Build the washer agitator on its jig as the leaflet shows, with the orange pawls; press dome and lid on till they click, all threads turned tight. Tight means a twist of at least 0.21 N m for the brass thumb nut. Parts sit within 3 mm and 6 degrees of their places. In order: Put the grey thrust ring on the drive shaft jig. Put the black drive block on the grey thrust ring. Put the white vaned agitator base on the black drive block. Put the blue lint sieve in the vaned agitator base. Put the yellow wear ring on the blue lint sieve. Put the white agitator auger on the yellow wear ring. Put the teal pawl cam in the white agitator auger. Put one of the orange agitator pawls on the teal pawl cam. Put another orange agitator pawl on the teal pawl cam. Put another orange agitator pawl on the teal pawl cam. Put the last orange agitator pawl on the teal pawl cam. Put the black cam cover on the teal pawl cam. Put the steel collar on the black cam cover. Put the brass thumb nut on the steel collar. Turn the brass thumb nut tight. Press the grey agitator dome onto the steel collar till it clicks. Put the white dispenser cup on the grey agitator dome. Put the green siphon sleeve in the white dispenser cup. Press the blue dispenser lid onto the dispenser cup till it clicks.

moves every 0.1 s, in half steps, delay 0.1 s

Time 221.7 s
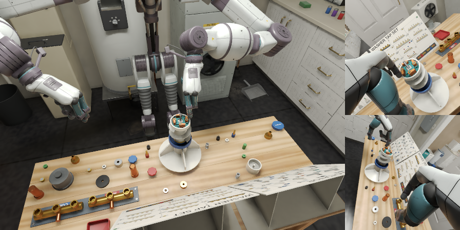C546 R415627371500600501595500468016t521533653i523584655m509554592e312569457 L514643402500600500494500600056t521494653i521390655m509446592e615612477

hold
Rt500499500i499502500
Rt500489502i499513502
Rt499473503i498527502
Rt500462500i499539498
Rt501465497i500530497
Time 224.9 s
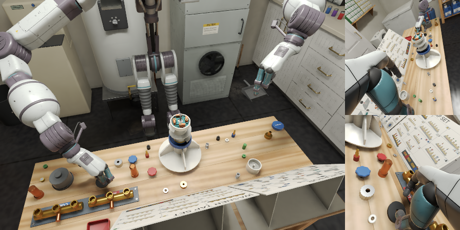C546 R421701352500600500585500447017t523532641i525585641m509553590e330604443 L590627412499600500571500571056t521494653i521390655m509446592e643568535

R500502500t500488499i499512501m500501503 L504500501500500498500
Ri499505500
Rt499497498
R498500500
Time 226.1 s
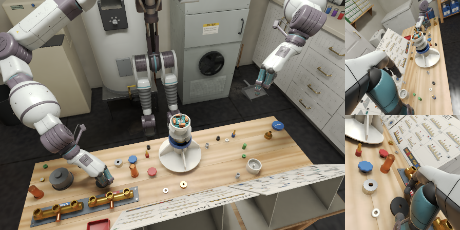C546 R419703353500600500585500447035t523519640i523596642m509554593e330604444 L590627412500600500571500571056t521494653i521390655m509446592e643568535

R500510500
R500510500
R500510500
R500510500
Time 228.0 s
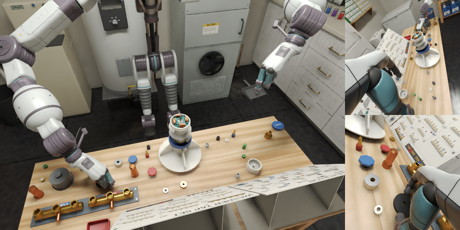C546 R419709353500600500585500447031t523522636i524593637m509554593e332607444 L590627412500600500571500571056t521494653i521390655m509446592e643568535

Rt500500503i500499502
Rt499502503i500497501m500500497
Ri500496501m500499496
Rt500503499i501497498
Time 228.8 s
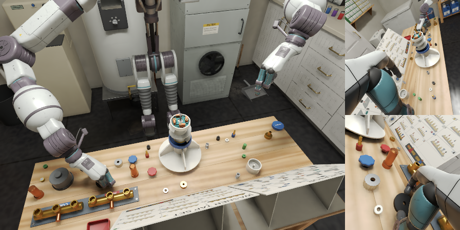C546 R419709353500600500585500447029t524524636i525593637m509554588e332607444 L590627412500600500571500571056t521494653i521390655m509446592e643568535

R502474500
R508462502t500503499i500497499
R515454506t500504499i500496499m500500499
R534442514m500500498
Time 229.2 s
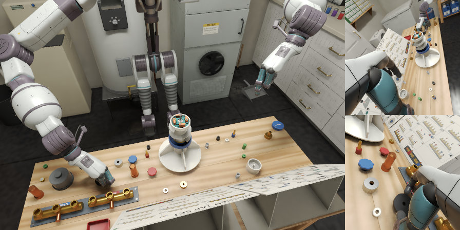C546 R421703353500600500585500447029t524524636i525592636m509555587e330604444 L590627412500600500571500571056t521494653i521390655m509446592e643568535

R553432521t501505499i501495499
R566426526502500500500t501506498m500500498
R570426527i501494498m500500498
R574426528t500507498i501493498m500500497
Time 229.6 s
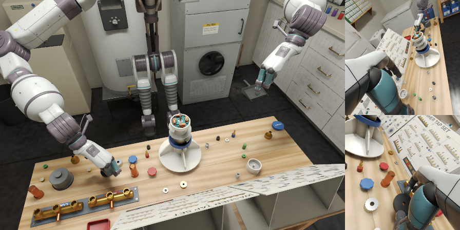C546 R432689358500600500585500447029t524524636i525592636m509555584e330601443 L590627412500600500571500571056t521494653i521390655m509446592e643568535

R575428530
R575426528t500508498i501492498m500501498
R575426528e521498472
R575428530t500509498m500501498e524498469
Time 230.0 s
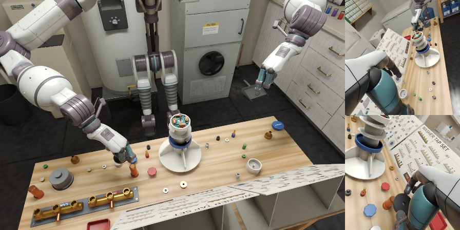C546 R448673364500600500585500447029t524524636i525592636m509555581e333601438 L590627412500600500571500571056t521494653i521390655m509446592e643568535

R577428529
R577430529
R577428529
R575430530500498500500
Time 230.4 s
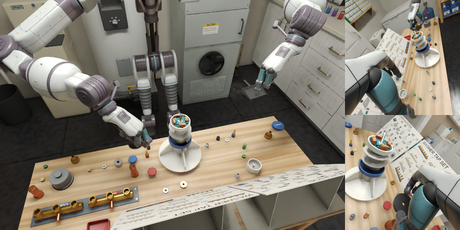C546 R464658370500600500585500447030t524524636i525592636m509556580e340603430 L590627412500600500571500571056t521494653i521390655m509446592e643568535

R577432531
R579432531
R579430529
R579432529
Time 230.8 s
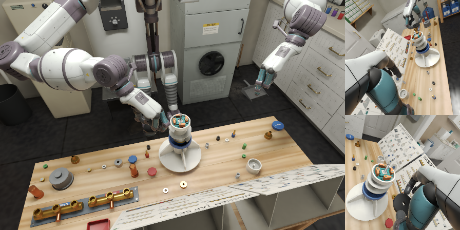C546 R481643376500600500585500447030t524524636i525592636m509556580e352605420 L590627412500600500571500571056t521494653i521390655m509446592e643568535

R581434530e573494443
R581438532
R575446530
R558474522
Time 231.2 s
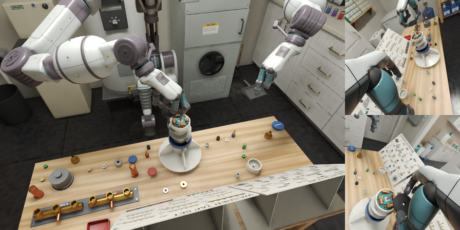C546 R496630381500600500585500447030t524524636i525592636m509556580e364604412 L590627412500600500571499571056t521494653i521390655m509446592e643568535

R540502514
R519524507
R503528503
R498520501
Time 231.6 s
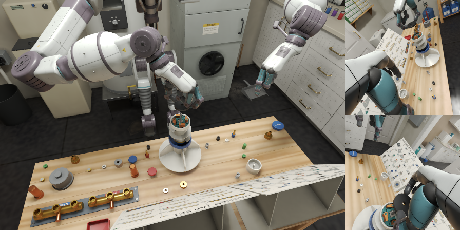C546 R506629385500600500585500447030t524524636i525592636m509556580e374606408 L590627412500600500571500571056t521494653i521390655m509446592e643568535

R498508500
hold
hold
R499510498501500502500
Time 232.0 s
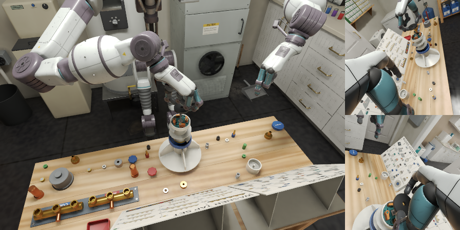C546 R506632385500600500585500447030t524524636i525592636m509556580e373607409 L590627412500600500571500571056t521494653i521390655m509446592e643568535

R495520497503500503500
R495524497505500503500
R495524497
R497520497502500500500
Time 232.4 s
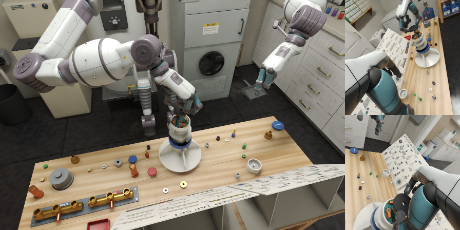C546 R505636384498600502585503447030t524524636i525592636m509556580e373608409 L590627412500600500571500571056t521494653i521390655m509446592e643568535

R499518498
R500514498
R500516500
R500518500
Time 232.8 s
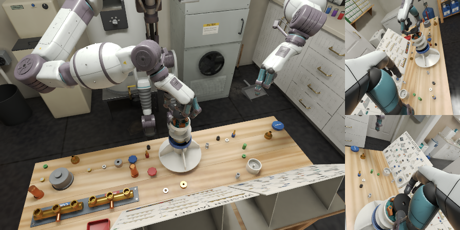C546 R504639384498600503585503447030t524524636i525592636m509556580e372610410 L590627412500600500571500571056t521494653i521390655m509446592e643568535

R500520500
R500520500
R500518500
R500514500
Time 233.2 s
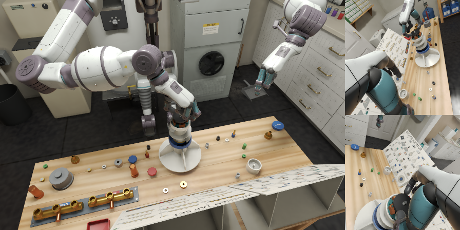C546 R504643384498600503585503447030t524524636i525592636m509556580e372611411 L590627412500600500571500571056t521494653i521390655m509446592e643568535

R500512500
R500508500
hold
hold
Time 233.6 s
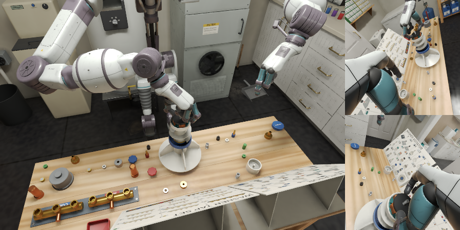C546 R504645384498600503585503447030t524524636i525592636m509556580e372612412 L590627412500600500571500571056t521494653i521390655m509446592e643568535

R500500500t500505499i501496499
R500494500t500500501i500499500
R500478498t500499501i500501501
R500460498t499499502i499501502
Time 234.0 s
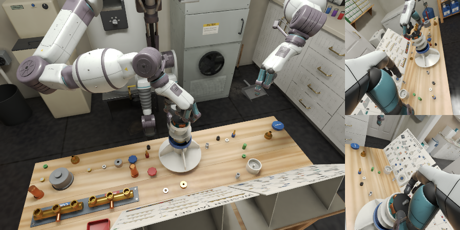C546 R504644384498600503585503447030t524523637i525592637m509556580e372612412 L590627412500600500571500571056t521494653i521390655m509446592e643568535

R500448498t499498503i499503504m500500501e507470481
R500446498t499500499i500499497m500498513
R496458481500498500500t501505495i501495496
R488482462500494500500t501509495i502491497
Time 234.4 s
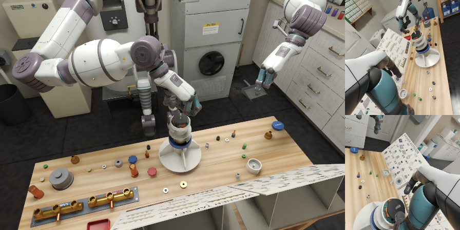C546 R504633382498600502585503448028t524524636i524592636m509554590e373606408 L590627412500600500571500571056t521494653i521390655m509446592e643568535

R479524440500490500500t500507498i500498500m500501503
R477558425500486500500t500503498i500497499m500501499
R475578422500482500500t500494500i500498500m500500501
R475580424499480498500t500497499i500495500m500500501
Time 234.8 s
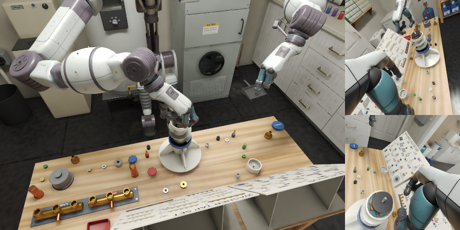C546 R500643368497600503590504457021t524529633i525587635m509554592e370607410 L590627412500600500571500571056t521494653i521390655m509446592e643568535

R476586428499478498500t500501500i500496500
R477588431499476498500
R480590436497476497500t500505500i500499500
R480594438497478497500t500505500
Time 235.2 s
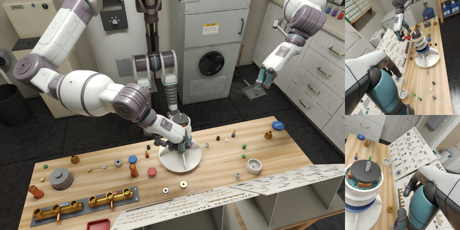C546 R495661353498600502596502473018t524530633i526583635m509554593e372611411 L590627412500600500571500571056t521494653i521390655m509446592e643568535

R480598444498478500500t501506498i501493498m500500498e527520500
R482598446498478500500t500499500i500499500m499500500
R488600454496480499500t500499500m499500500
R488606464498484500500t500499501i500504501m500500501
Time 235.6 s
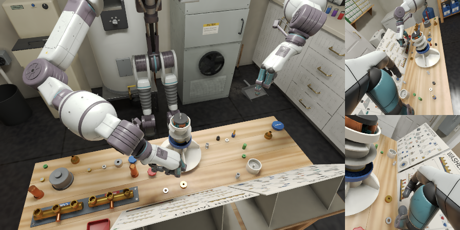C546 R491683342499600501599501490014t524533633i526581635m508554593e379617411 L590627412500600500571500571056t521494653i521390655m509446592e643568535

R493598478498488500500i500502500
R497582487498492500500
R499564496
R499542498498498500500e514510503
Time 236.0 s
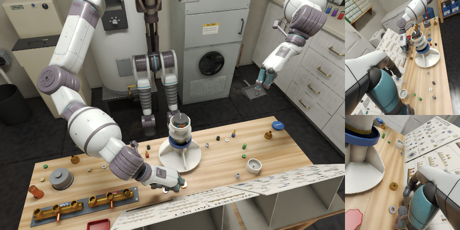C546 R490701339500600501600500496014t524533633i526583635m509554593e387623413 L590627412500600500571500571056t521494653i521390655m509446592e643568535

R500522500
hold
hold
hold
